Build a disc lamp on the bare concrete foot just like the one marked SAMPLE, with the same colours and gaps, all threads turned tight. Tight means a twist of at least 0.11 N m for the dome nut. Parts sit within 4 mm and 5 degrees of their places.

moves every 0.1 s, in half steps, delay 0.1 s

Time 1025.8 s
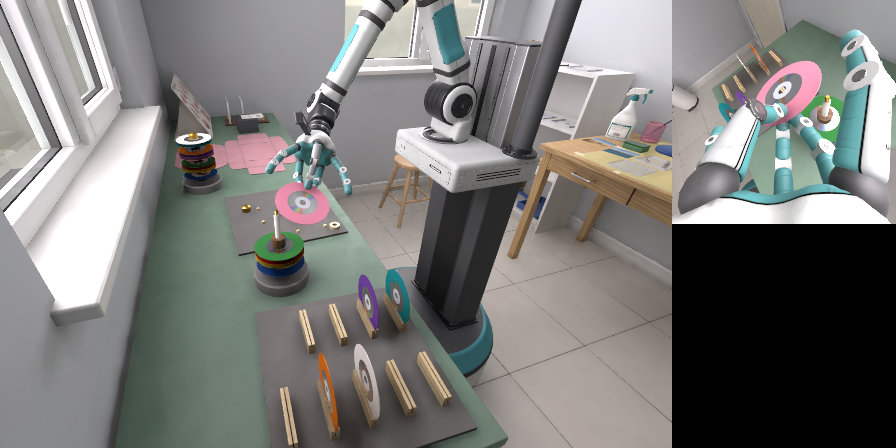C533 R482589424488547413478584549000t500493645i589471645m506505647r494505648l411471645e548477496

R501500530484508475500
R500500524486506481500
R500500520489506485500
R501500516493504489500
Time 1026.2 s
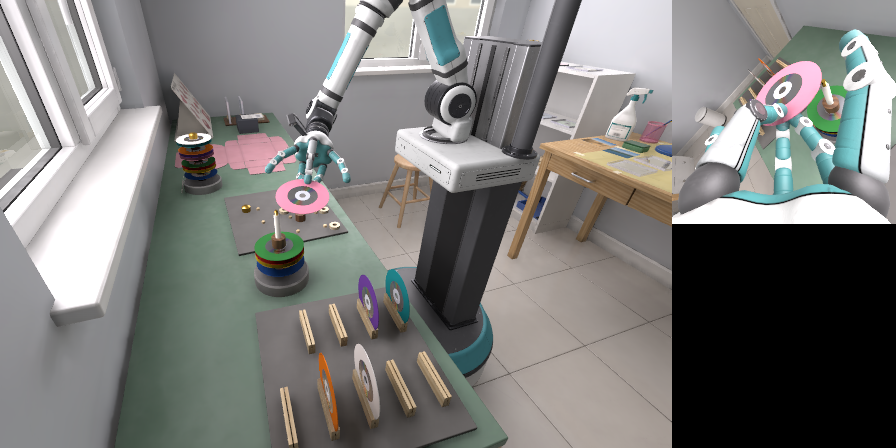C533 R482590430490539408497592539000t500493645i589471645m506505647r494505648l411471645e543480498

R503500510495502492500
R501498506
hold
hold
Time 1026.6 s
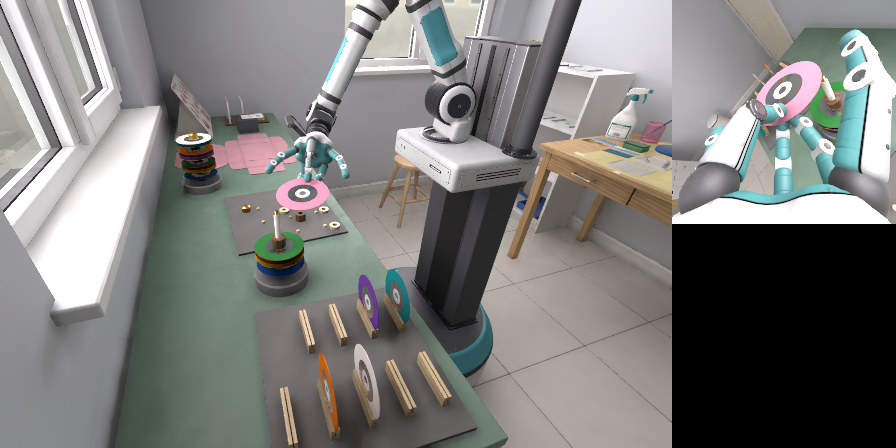C533 R482590432490535407504593535000t500493645i589471645m506505647r494505648l411471645e541481499

R502498502
hold
hold
R502498502
R504498502
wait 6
R474504496502496500500
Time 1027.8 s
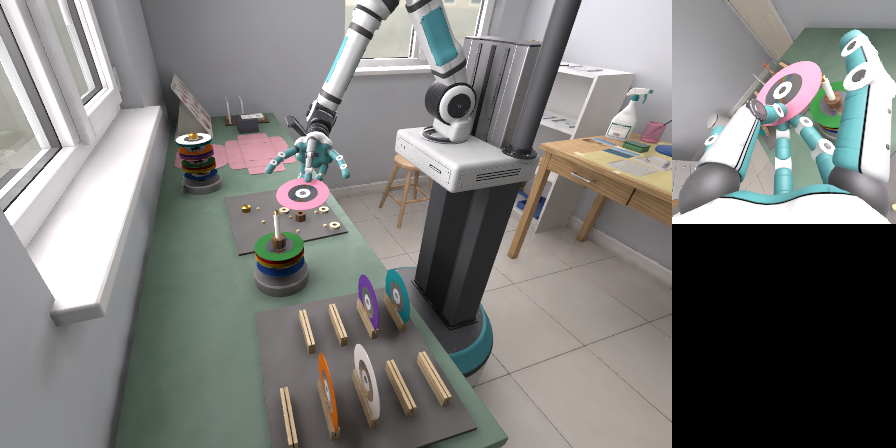C533 R482590432490536407503593535000t500493645i589471645m506505647r494505648l411471645e541480499

R447510491504492500500
R431516488506488497500
R431520488506488497500
R449524493506492499500
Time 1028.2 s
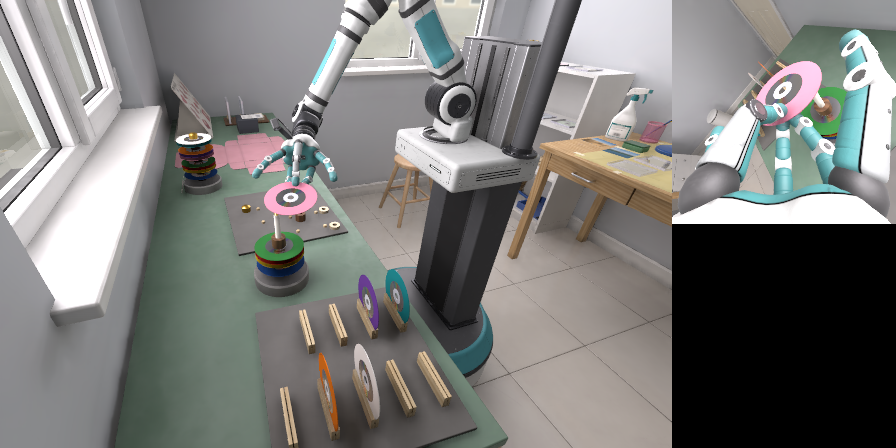C533 R473592431496538408502592538000t500493645i589471645m506505647r494505648l411471645e534485498

R474528498
R492528501500498500500
R498528502500500500500
R500532502
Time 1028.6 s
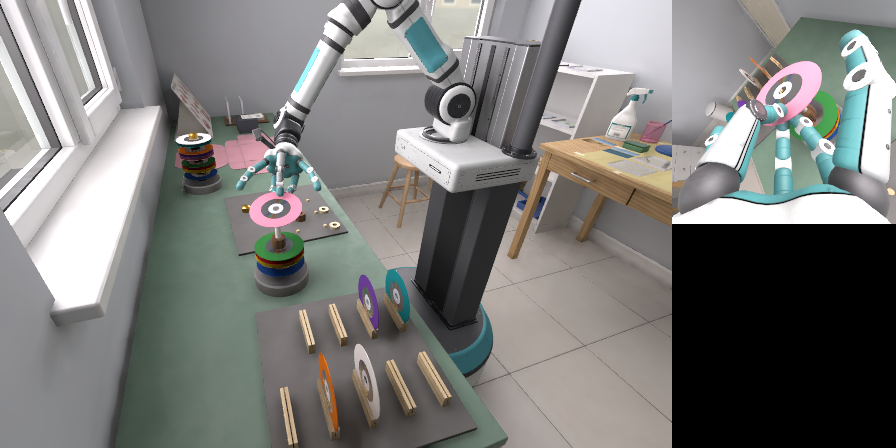C533 R465598429500540408501592540000t500493645i589471645m506505647r494505648l411471645e526491497

R502536502
R502552500
R502564502
R502556502
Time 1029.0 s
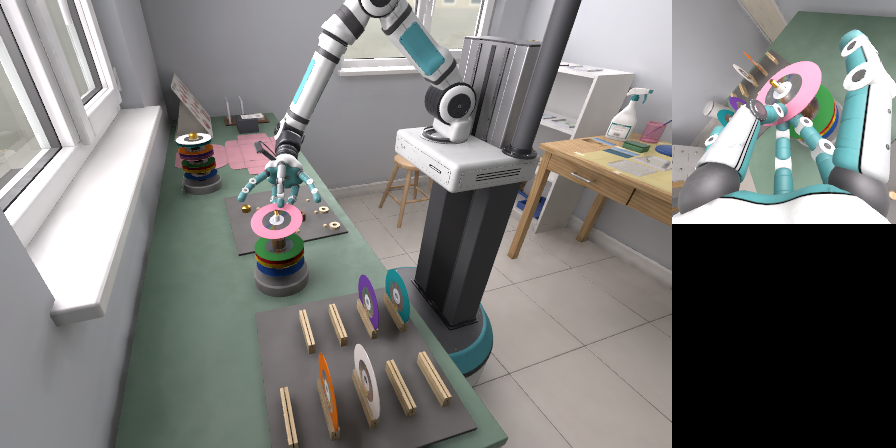C533 R465607429500541409501591541000t500493645i589471645m506505647r494505648l411471645e521496496

R502536502t500509495m491488491
R502516502
hold
hold
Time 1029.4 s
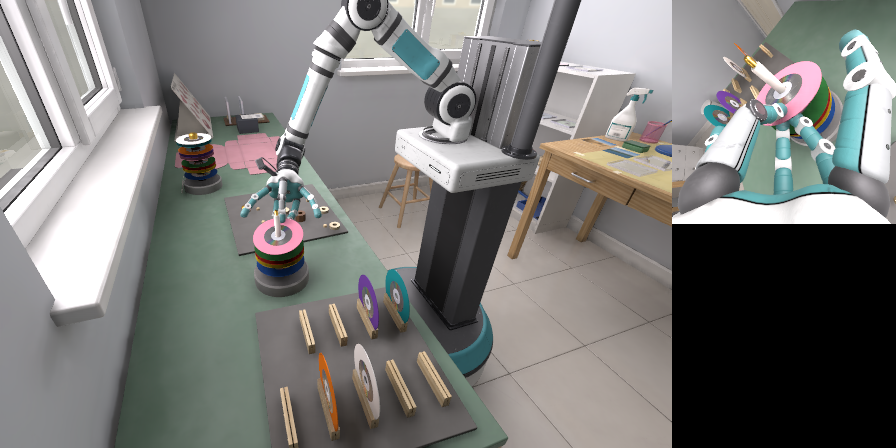C533 R466616429500541409501591541000t500493645i589471645m506505647r494505648l411471645e515502495

hold
R500498500t500505497m495494496r505494496
R500498498t500500499m500499500r500499500
Rt500499500m500501500r499501499
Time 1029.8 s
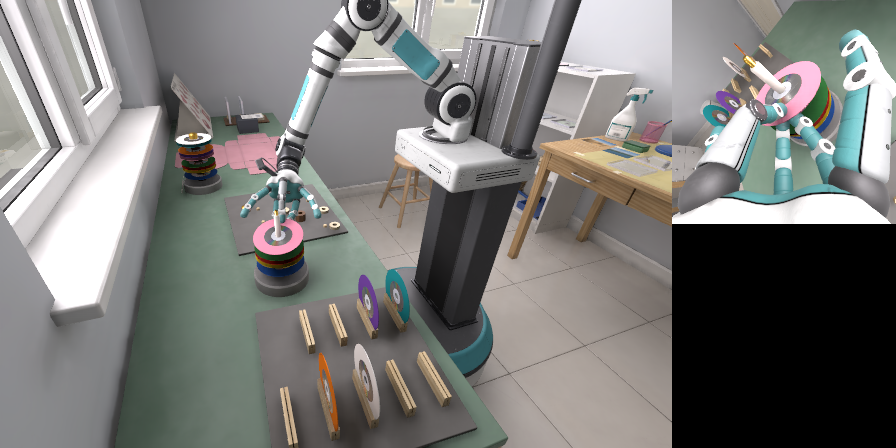C533 R465616429500541409501591541000t500493645i589471645m506506647r494505649l411471645e515502495

R502498502t500499500m500500499
R503494514t500499500m500500499r500501498
R505488530t500498500i502499499m501501499r500501499l498499499
R507478552t500495500i504499498m503504499r498504499l496499498
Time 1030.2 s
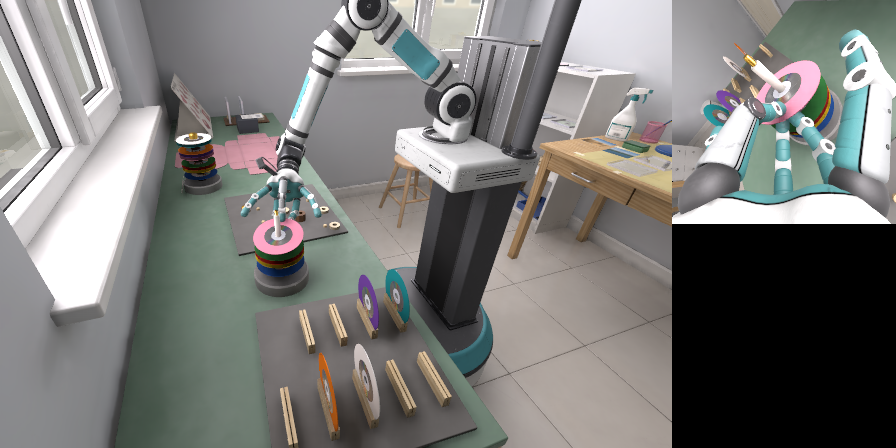C533 R466616431499541409501591541004t500491646i589471645m507507647r493507648l411471645e515501495

R506472568504498500500t500490501i513495493m504507500r496508500l488496493
R501486576516500501500t500489501i516495491m505509500r494510500l487496492
R495506575528500501500t500488501i513496492m505510501r494510500l484495490
R490520569536500501500t500489500i511497492m506510500r494510500l488496492
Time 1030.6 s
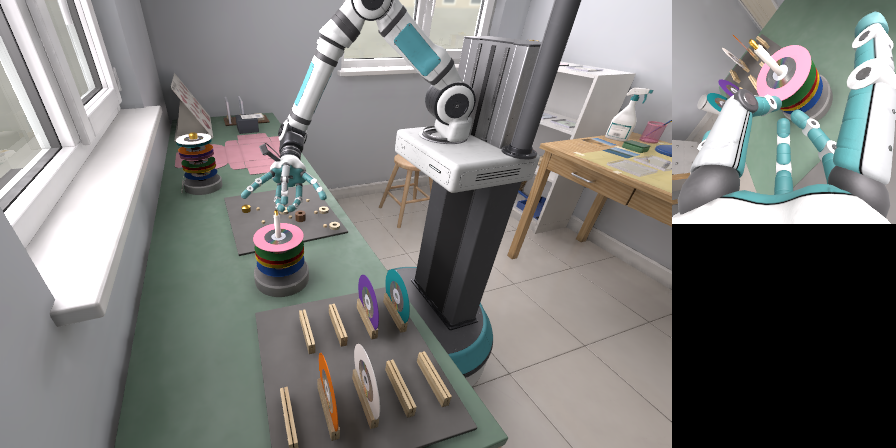C533 R466613445499547412501588547022t500480646i603467637m512514646r489514647l399468638e519496502

R490526563538498499500t500489500i507497494m506510500r494510500l492497494
R489528561538498499500t500489500i505498495m507510500r493510500l496498496
R489528561538500501500t500493500i503499497
R487528561538500503500t500497500m503504500
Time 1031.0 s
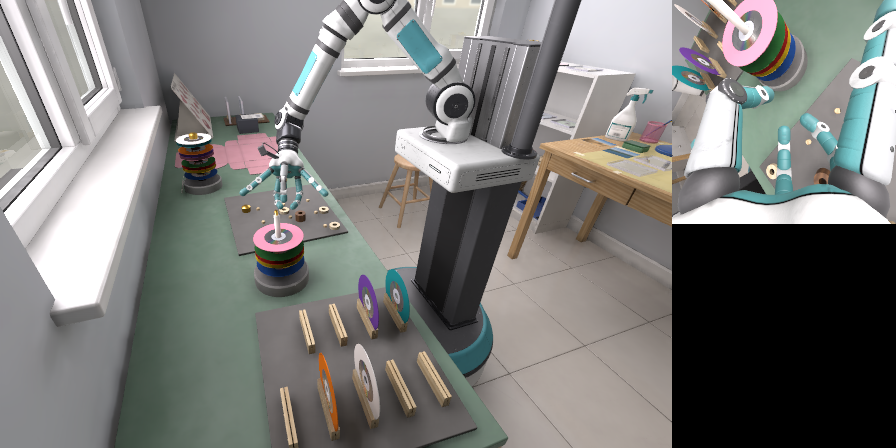C533 R464619459500569428501572569049t500466647i611464631m519526647r481526647l389464631e523493505

R489528561538500501500l497499497
R489528559538500501500i504499496l497499497
R489530559538500501500
R489530559538500501500
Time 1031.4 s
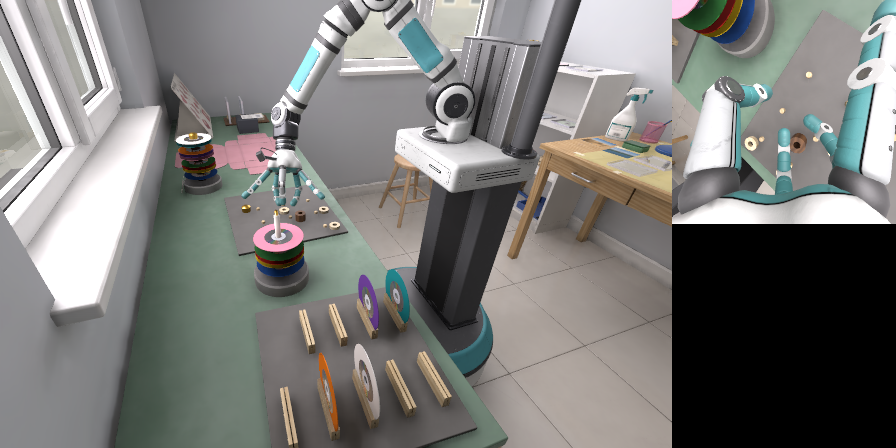C533 R461626473500586449500551586055t500465647i611464631m521528647r479529647l389464630e524492505

R489530559538500501500
R489530559538500501500
R491530557536500499500
R493526551534500499500
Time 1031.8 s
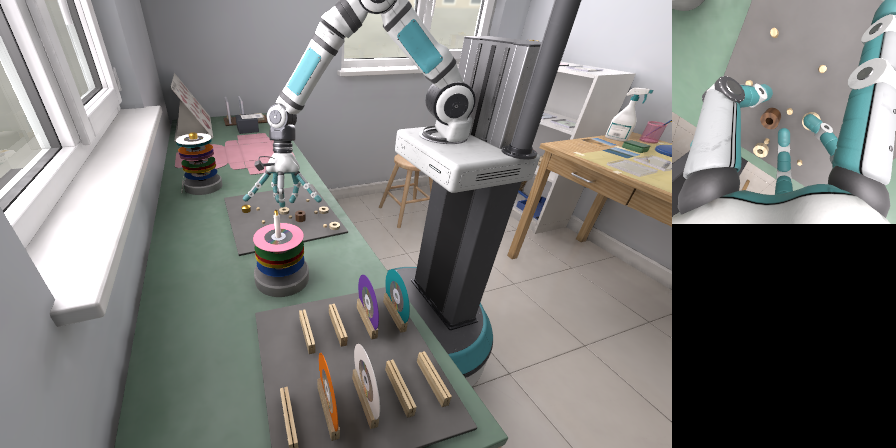C533 R458633486500597474500526597055t500465647i611464631m521528647r479529647l389464630e523493504

R492522545530500499500
R495520537524500500500
R497516528520500500500
R498510520514500501500
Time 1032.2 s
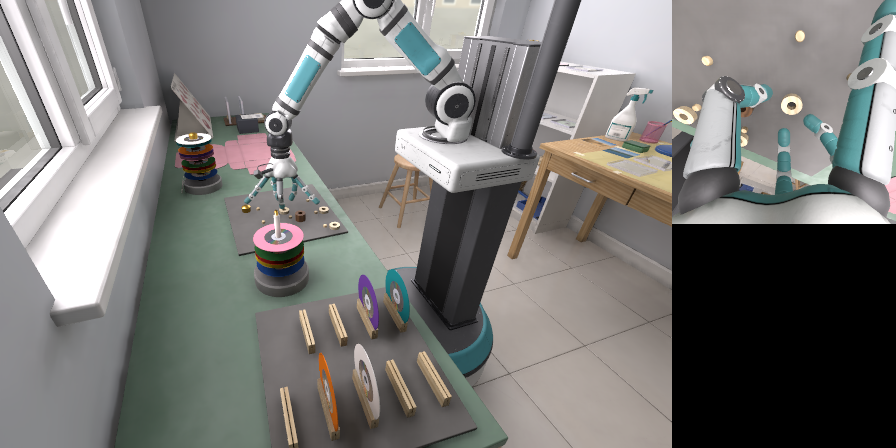C533 R457638496501600494501506600055t500465647i611464631m521528647r479529647l389464630e520496503

R499506514510498501500
R501502508
hold
hold
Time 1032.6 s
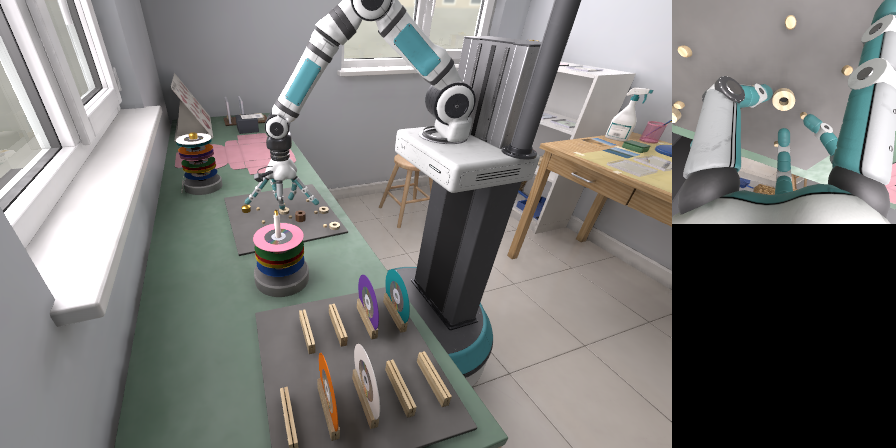C533 R456640499500600500500500600055t500465647i611464631m521528647r479529647l389464630e519497502

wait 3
R502518502t500503500i502499498m498497500r502497500l499500499
R502536502t500507500m496494500r504494500
R502542502500502500500t500510500m494492500r506492500
R502534500t500511500m494491500r506491500
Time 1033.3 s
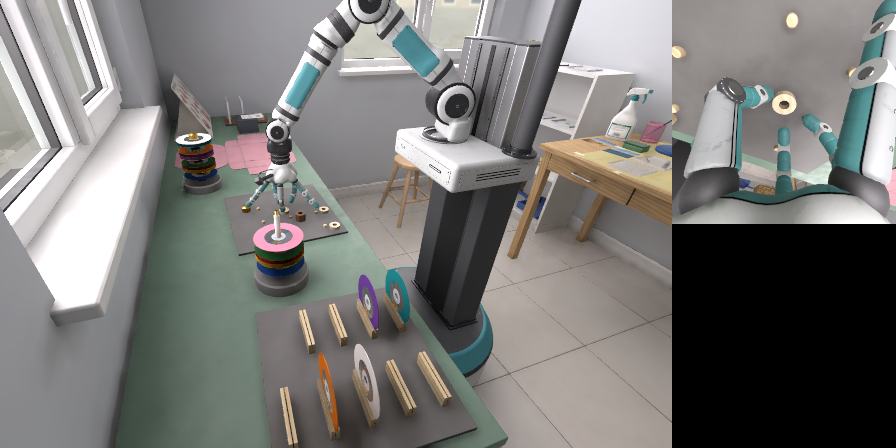C533 R456644499500600500500500600049t500468647i611464631m519526647r481526647l389464631e517499502

R502518500t500503499m498497499r502497499
Rt500501500m499499500r501499500
Rt500502500m498498500r502498500
Rt500504499i501500499m498497499r502497499
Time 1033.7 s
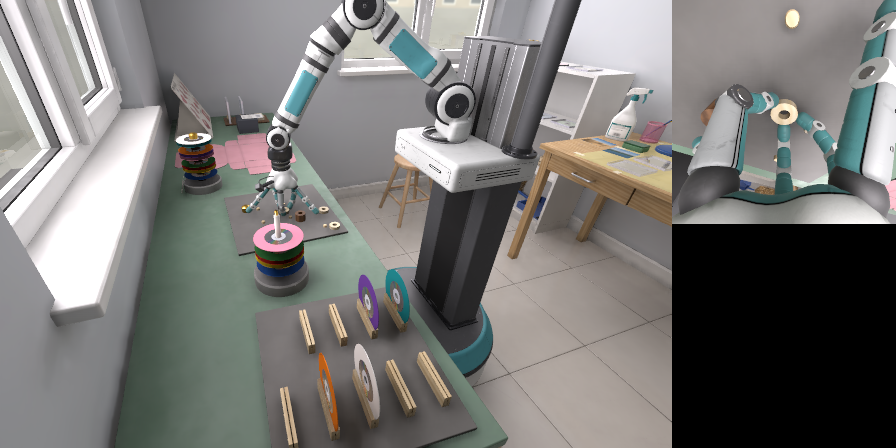C533 R456648499500600500501500600032t500476646i611464631m514519646r486520646l390464632e515502502

Rt500508497i498500502m495494497r505493497l501500501
Rt500512494i495501504m493491495r507491495l504501504
R502502502i493502506l506502505
Ri494502505l507502505
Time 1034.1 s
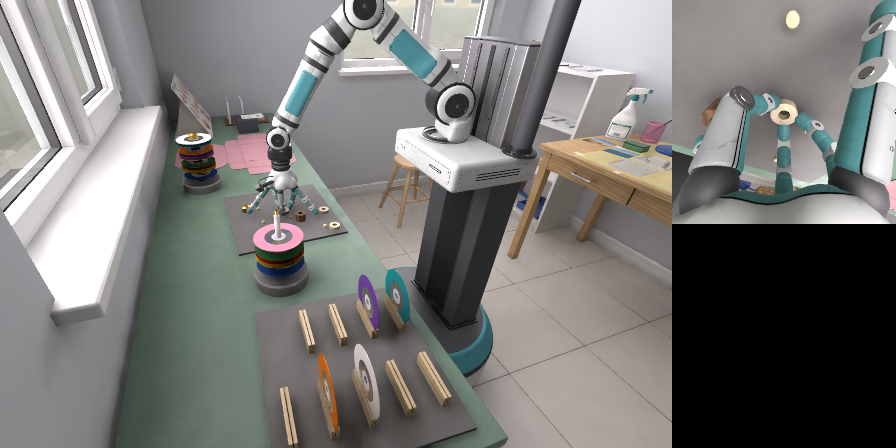C533 R456648499500600500501500600027t500479645i608465634m513517646r487518646l392465634e515502502

Ri494502505l506502505
R502496502l506502504
R502470500i497501502l506502504
R501440494500496500500
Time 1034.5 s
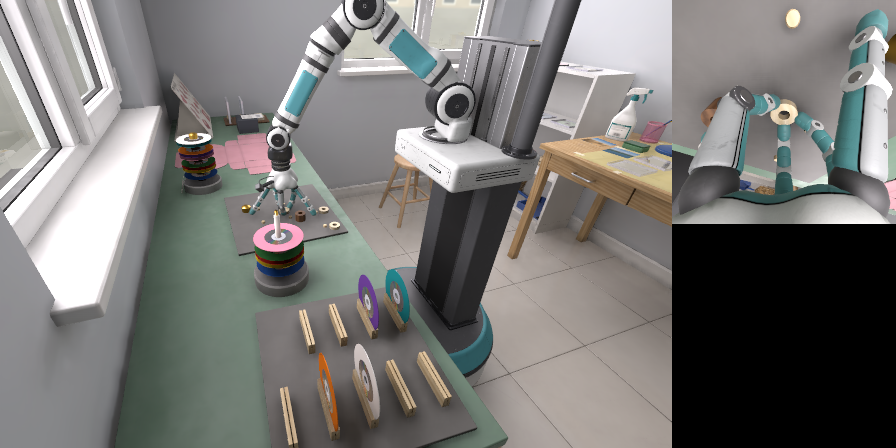C533 R456648499500600500501500600027t500479645i601467639m513517646r487518646l400467640e515502502

R504416476500490500500i499501501l504501502
R506412457500482500500i497501502l503501502
R508420435500474500500i497501502l503501502
R509432421500470500500i499500500l503501502
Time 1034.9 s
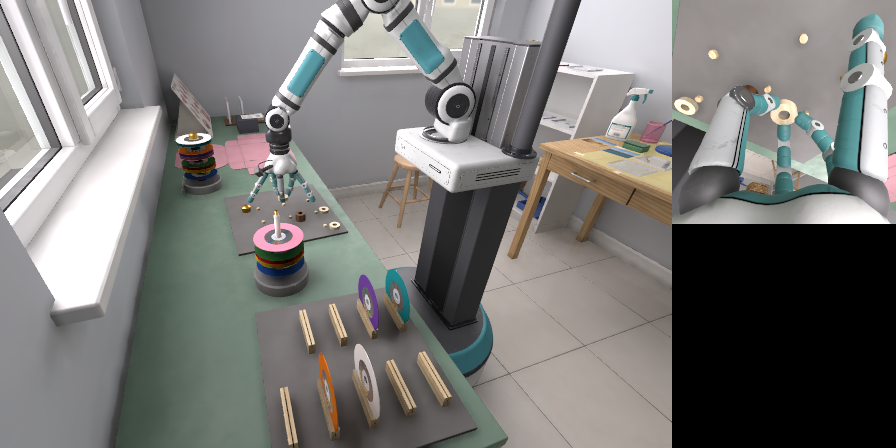C533 R457631492500600500491500600027t500479645i599468641m513517646r487518646l405469643e524493500

R508438413500468498500i499500500l501501501
R508438413500466498500i498501501
R508438415498466500500i496501502l499500499
R510438415498466500500i496502502l498499499
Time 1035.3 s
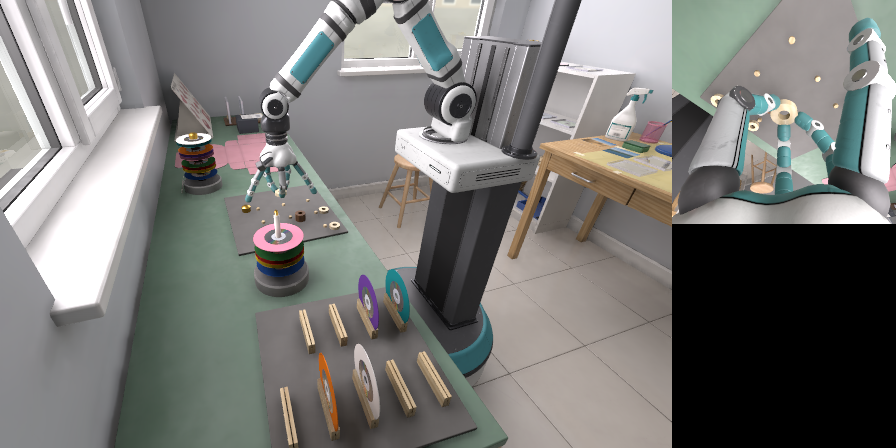C533 R458617473500600501467499594027t500479645i597469642m513517646r487518646l406470644e532487493

R508438415498466500500
R508438415500466498500i496501502l500500499
R508440415500466498500i496501502l497499498
R510444413498466500500l498499498
